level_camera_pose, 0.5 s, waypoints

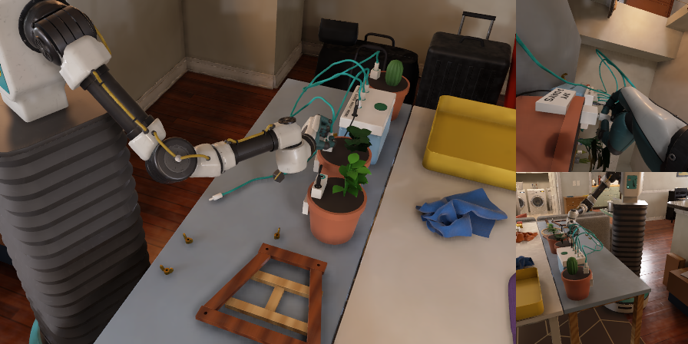R 229 878 1234, 85 37 37, -29 -25 92, 0, tips 11 38 104, 18 59 107, 7 45 63, -10 43 56, -22 41 51. Base. Camera 1844, 1 63 77, 100 -2 0
R557719559585537537471475592000t500500500i500500500m500500500r500500500l500500500 B500500500

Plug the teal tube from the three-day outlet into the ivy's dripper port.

R557724558585537538471471591000t510525482i507471478m500499500l501499501
